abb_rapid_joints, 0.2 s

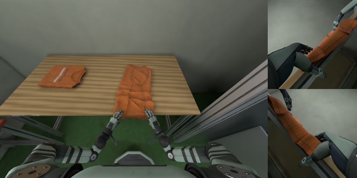R joints 25 38 75 90 -71 3 -135, 424 -101 -27, 73 32 -61, 55 25 79, 81, tips 12 -10 103, 17 90 104, 3 90 104, -10 90 102. L joints 27 42 71 94 -71 1 -135, 409 99 -16, 70 -38 -60, -54 27 -80, 81, tips 12 10 103, 18 -86 105, 3 -89 105, -11 -90 102. Torso joints 763. Base. Head 0 52. Camera 127 0 690, 62 0 -79, 0 -100 0
T_ROB_R: MoveAbsJ [24.7,38.3,75.1,89.7,-70.9,3.0,-135.4], vmax, fine, tool0;
T_ROB_R: g_MoveTo 80.6;
T_ROB_R: Set_thumb [12.3,-10.3,103.1];
T_ROB_R: Set_index [17.4,89.5,103.7];
T_ROB_R: Set_middle [3.3,90.1,104.4];
T_ROB_R: Set_ring [-10.4,90.1,102.3];
T_ROB_L: MoveAbsJ [27.3,41.5,71.0,94.2,-70.7,0.8,-134.8], vmax, fine, tool0;
T_ROB_L: g_MoveTo 80.6;
T_ROB_L: Set_thumb [12.4,10.5,103.1];
T_ROB_L: Set_index [17.6,-85.7,105.3];
T_ROB_L: Set_middle [3.1,-89.5,105.4];
T_ROB_L: Set_ring [-11.0,-89.9,102.4];
Set_torso [763.5];
Set_base [0.0,0.0,0.0];
Set_head [-0.1,51.9];

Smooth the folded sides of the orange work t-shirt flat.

T_ROB_R: MoveAbsJ [25.4,38.2,75.3,89.1,-70.2,3.3,-134.5], vmax, fine, tool0;
T_ROB_R: g_MoveTo 80.3;
T_ROB_R: Set_thumb [12.4,-10.3,103.1];
T_ROB_R: Set_index [17.2,88.8,104.0];
T_ROB_R: Set_middle [4.1,89.1,104.6];
T_ROB_R: Set_ring [-10.4,90.0,102.3];
T_ROB_L: MoveAbsJ [27.2,41.2,71.0,94.0,-70.7,0.9,-135.0], vmax, fine, tool0;
T_ROB_L: Set_thumb [12.3,10.5,103.1];
T_ROB_L: Set_index [17.7,-89.3,103.8];
T_ROB_L: Set_middle [3.2,-89.7,105.4];
T_ROB_L: Set_ring [-10.9,-89.9,102.5];
Set_head [0.1,52.0];
